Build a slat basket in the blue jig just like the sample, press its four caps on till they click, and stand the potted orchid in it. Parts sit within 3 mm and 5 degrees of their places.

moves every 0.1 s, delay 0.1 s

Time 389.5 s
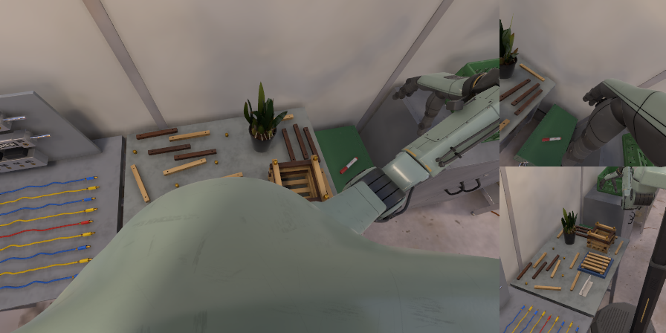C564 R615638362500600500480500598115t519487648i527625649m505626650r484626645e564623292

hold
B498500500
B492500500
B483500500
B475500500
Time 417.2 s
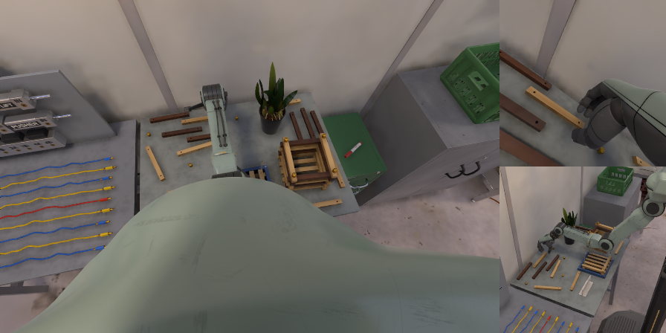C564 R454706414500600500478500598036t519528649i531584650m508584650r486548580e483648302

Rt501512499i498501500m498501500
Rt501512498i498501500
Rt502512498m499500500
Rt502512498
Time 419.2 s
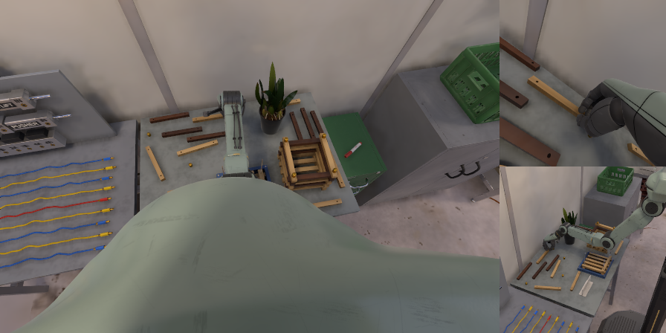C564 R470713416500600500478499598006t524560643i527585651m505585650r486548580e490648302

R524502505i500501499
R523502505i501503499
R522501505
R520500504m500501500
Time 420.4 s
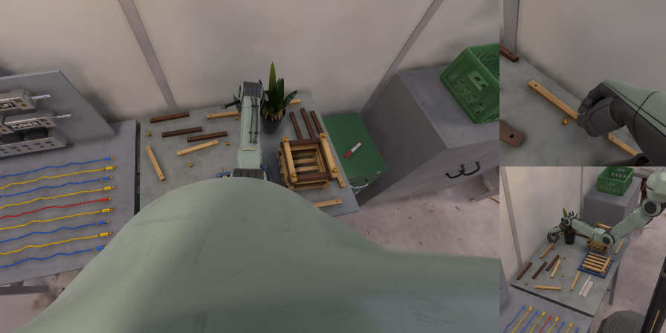C564 R485707419500600500478500598006t524560643i527585650m505586650r486548580e496647304

hold
hold
R490500502t496472505i504496500m503496500
R479500503t496469505i504499500m503499500
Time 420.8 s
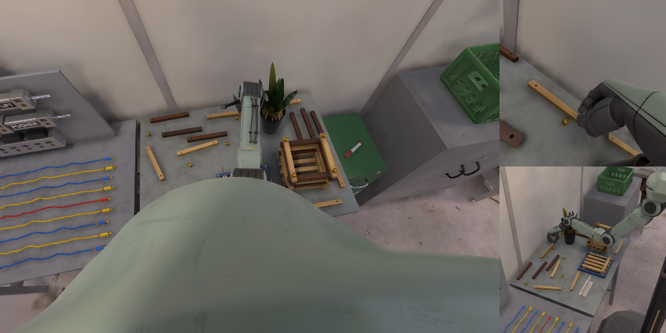C564 R485707419500600500479500598006t524559644i527585650m505585650r486548580e496647304

R474500504
R472501504
R472500504
R474500503
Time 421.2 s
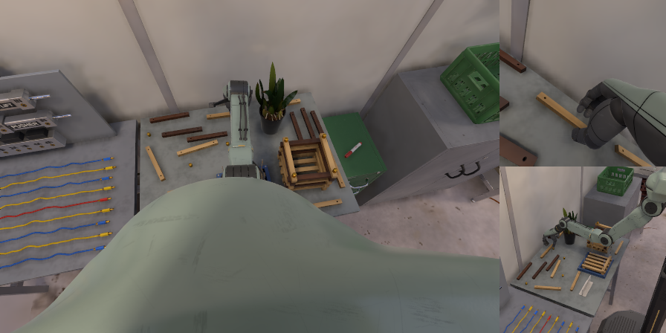C564 R473707421500600500478500598035t520529648i531584650m508584650r486548580e492645306

R479500502
R486500502
R493500501
hold
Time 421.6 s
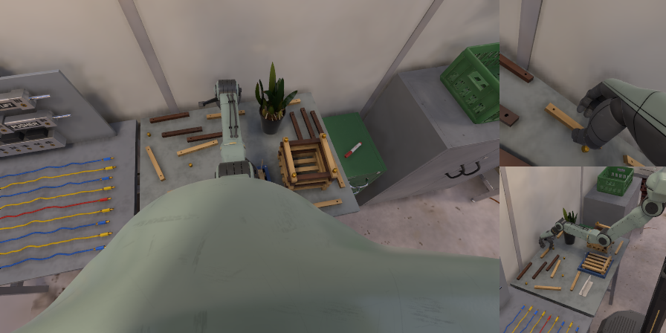C564 R465707422500600500478500598036t520529648i531584650m508584650r486548580e487644308

hold
hold
hold
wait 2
R498509502500503500500
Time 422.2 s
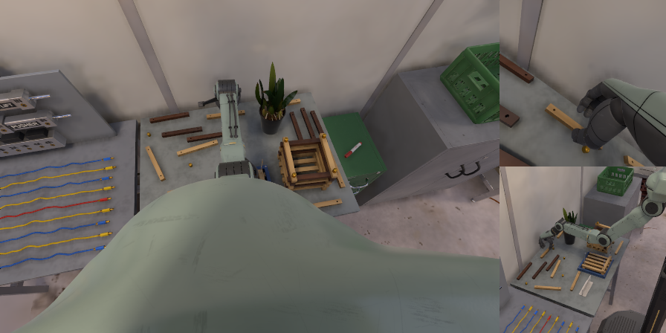C564 R465707422500600500478500598036t520529648i531584650m508584650r486548580e487644308

R497519503500505500500
R497522502
R498519501500501500500
R500510500
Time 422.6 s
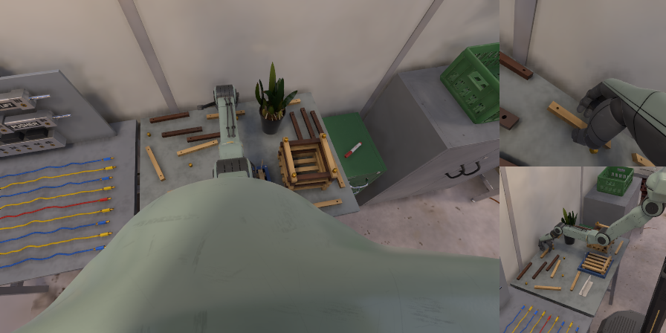C564 R464715422500600500483500599036t520529648i531584650m508584650r486548580e486643309

R501503500
hold
hold
Rt501509500i497496500m498496500
Rt500511500i497492498m498492497
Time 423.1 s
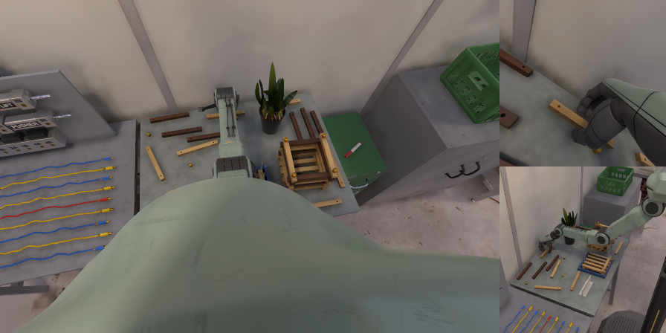C564 R464716423500600500483500599036t520529648i531584650m508584650r486548580e486642310

Rt501513498i498492498m498492497
Rt502515497i499492498m499492497
Rt503515497i500492498m499492497
Rt502514497i500492498m499492497
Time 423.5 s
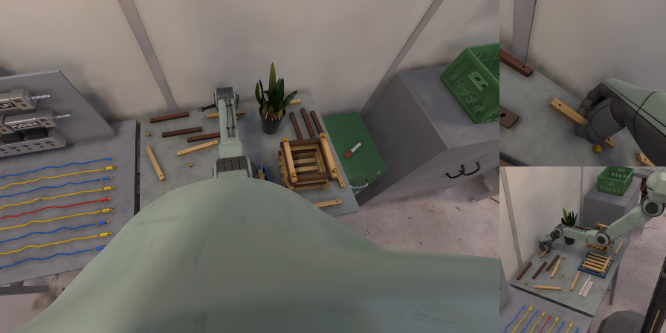C564 R464716423500600500483500599017t520540648i528576648m506576647r486548580e486642310

Rt501516495m499492496
Rt500517494
hold
Ri499492497m501493497
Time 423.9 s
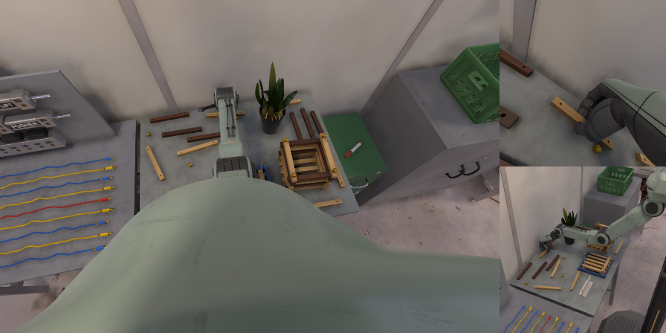C564 R464716423500600500483500599012t521543648i529575649m504574646r486548580e486642310

hold
hold
R500485499
R500470497
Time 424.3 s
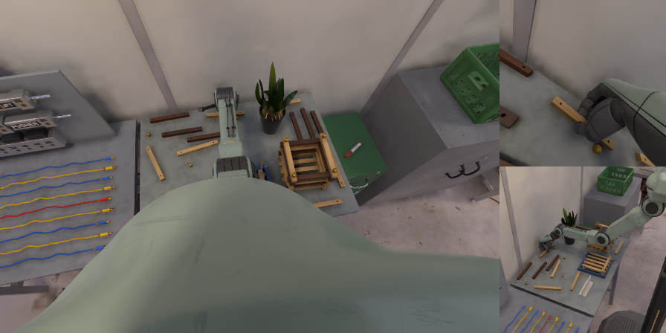C564 R464716423500600500483500599012t521543648i528576648m504574646r486548580e486642310

R500463491500501500500
R500463484
R500467476499501500500
R500474468499502500500
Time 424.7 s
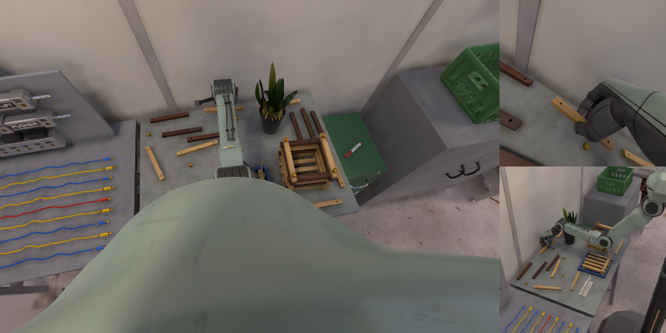C564 R464704420500600500484500599012t521543648i528576648m504574646r486548580e486647304

R500479461499502500500
R500482455498502500500
R501483450498503500500
R504483449498503500500
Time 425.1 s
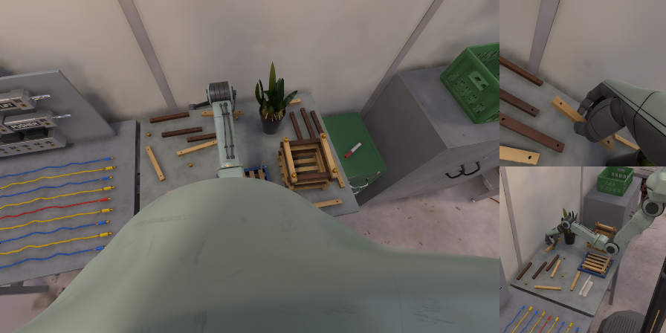C564 R465692402499600500487500599012t521543648i528576648m504574646r486548580e488655290

R508483450498503500500
R516481454498503500500
R524480459497503500500
R534480466497504500500
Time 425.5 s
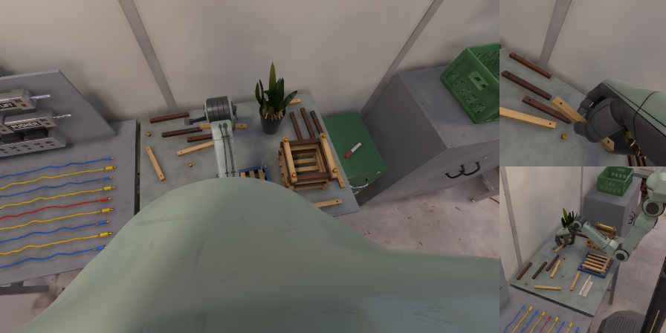C564 R467685383499600500491500600012t521543648i528576648m504574646r486548580e490661274

R541480474498504500500
R546481483498503500500
R550482490497503500500
R551483496498503500500
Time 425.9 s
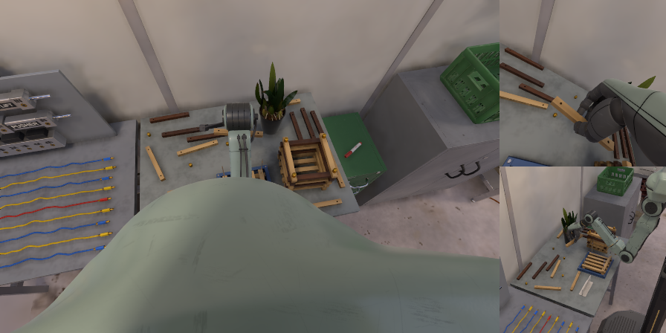C564 R486675369498600498497502600012t521543648i528576648m504574646r486548580e494663267

R552484499498503499500
R552484499498503499500
R549486498499503500500
R537497499
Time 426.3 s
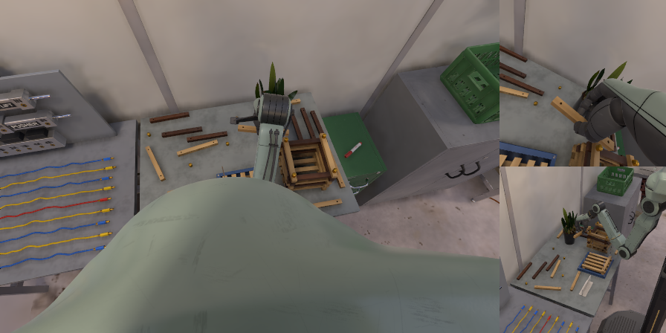C564 R508668368498600496502504600012t521543648i528576648m504574646r486548580e500662273

R523507499499501499500
R510507500
hold
hold
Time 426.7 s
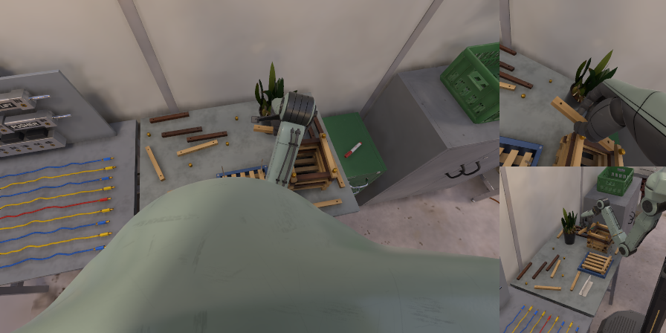C564 R519669367498600495504505600012t521543648i528576648m504574646r486548580e504661274

hold
B499500501
B494500504
B485500511
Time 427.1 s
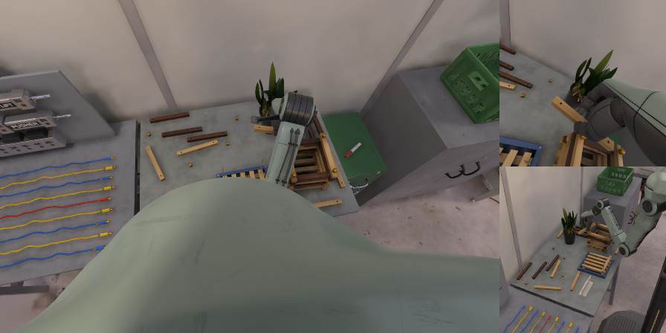C564 R519669367498600495504505600012t521543648i528576648m504574646r486548580e504661274

B474500519
B465499527
B457499533
R499498498 B450498535
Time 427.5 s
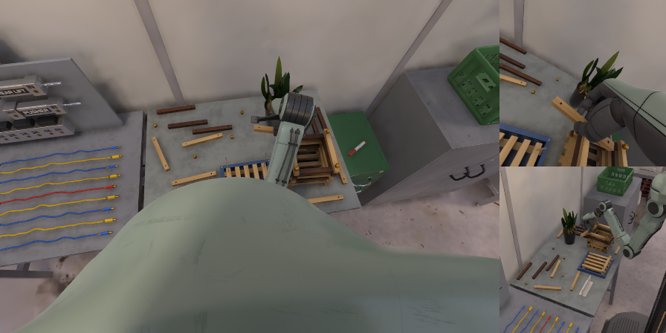C564 R519669367498600494504506600012t521543648i528576648m504574646r486548580e504661271

B445498539
B443498541
B442498541
B442498540
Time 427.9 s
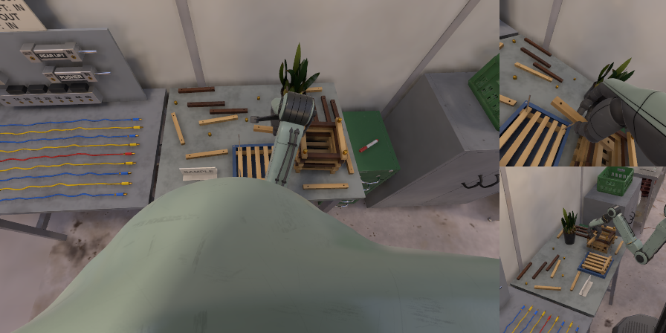C564 R519669367498600495504505600012t521543648i528576648m504574646r486548580e504661274

B445498538
B451498535
B457498531
B465499524
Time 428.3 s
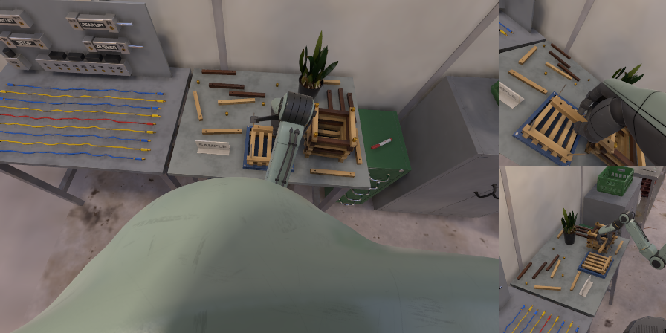C564 R519668368498600495504505600012t521543648i528576648m504574646r486548580e504661275

B474499516
R501501501 B484499510
hold
hold
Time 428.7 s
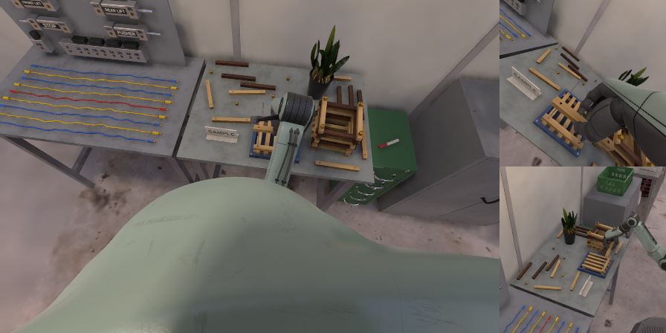C564 R519668368498600495504505600012t521543648i528576648m504574646r486548580e504661275

R500501503
hold
hold
R500500499 B500500500
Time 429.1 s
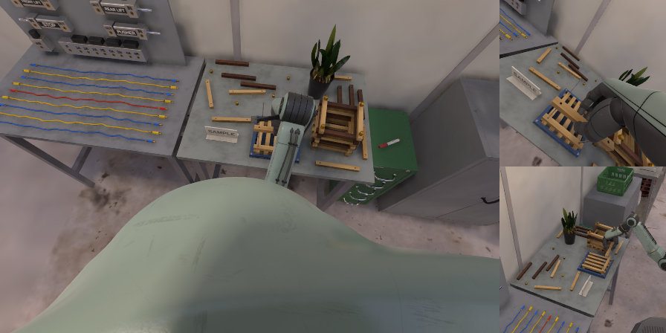C564 R519669367498600495504505600012t521543648i528576648m504574646r486548580e504661273

R498504506
R496508512500499500500
R496508512
R497506508500499500500
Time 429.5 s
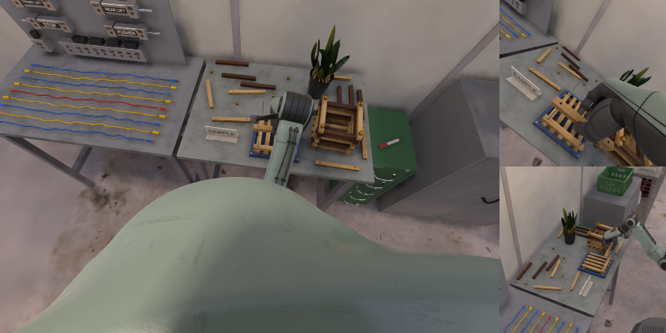C564 R519671370498600495503505600012t521543648i528576648m504574646r486548580e504661275

R499502503
R500500501
R500500500
hold
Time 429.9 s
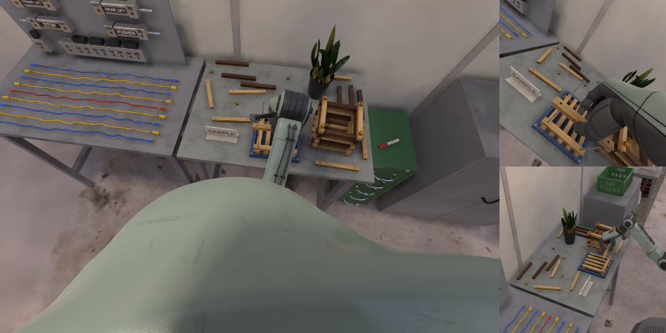C564 R518672372498600494502506600012t521543648i528576648m504574646r486548580e504660276

hold
hold
hold
R503505497501501500500
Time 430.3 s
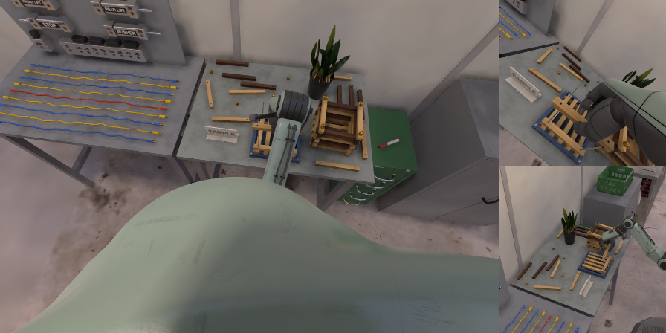C564 R518672372498600495502505600012t521543648i528576648m504574646r486548580e504660276

R505510496501502499500
R504511496501502499500
R502509498
R500508499
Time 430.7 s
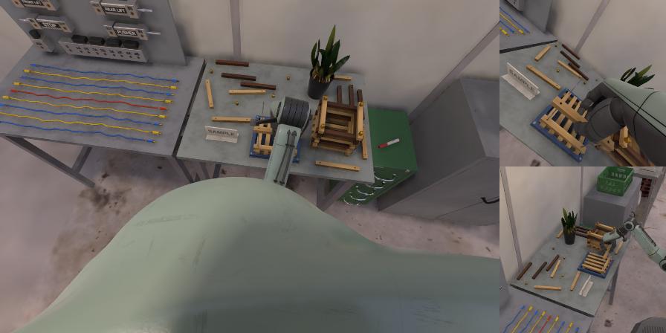C564 R519675371499600496504504600012t521543648i528576648m504574646r486548580e503662272

R500506500
R500504500
hold
R500500500
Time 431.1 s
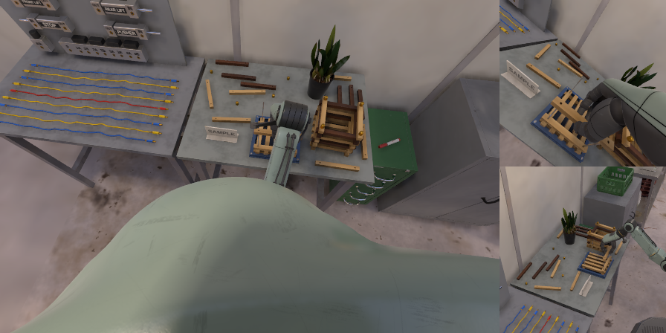C564 R519678371499600496505504600012t521543648i528576648m504574646r486548580e502662271

hold
R500502500
R500514500
R500528500
R500537500
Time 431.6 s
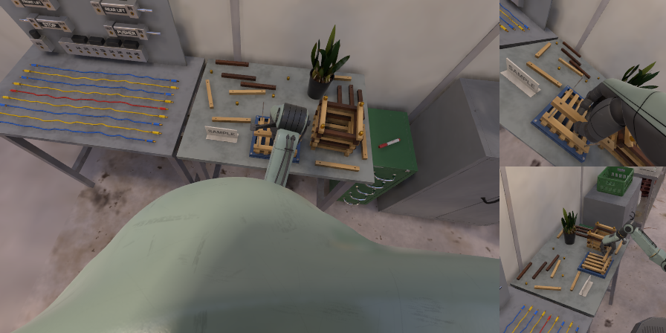C564 R519681371499600496505504600012t521543648i528576648m504574646r486548580e502662270

R500540500
R500541499
R500538499
R500528499
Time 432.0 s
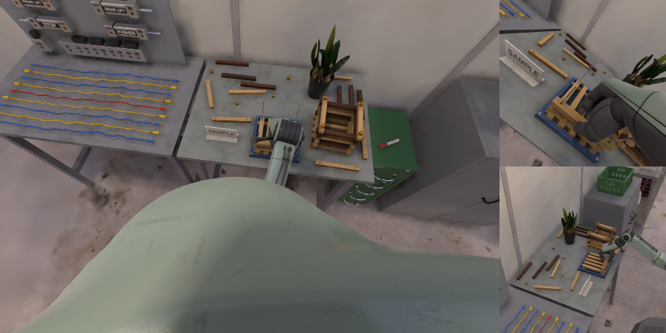C564 R519700371499600495505505600012t521543648i528576648m504574646r486548580e500664264

R500517500
hold
R499505500
hold
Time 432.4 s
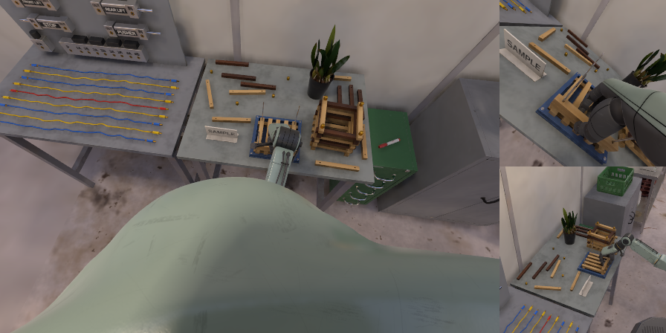C564 R520706371499600496505504600012t521543648i528576648m504573646r486548580e500664262

hold
Rt500512496i500494498m500495498
Rt500504499i500498500m500498500
Rt500499500i500501500m500501500
hold
Rt500499500i500501500m500501500
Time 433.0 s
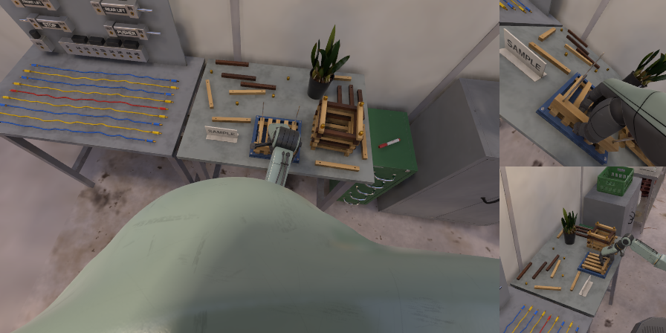C564 R519706371499600496505504600014t521542648i529576648m504574646r486548580e500664262

R500498500i500501500m500501500
R500484500t500497500i500503500m500503500
R500469500t500491500i500507500m501508501
R500456500t499489500i501508501m502510502
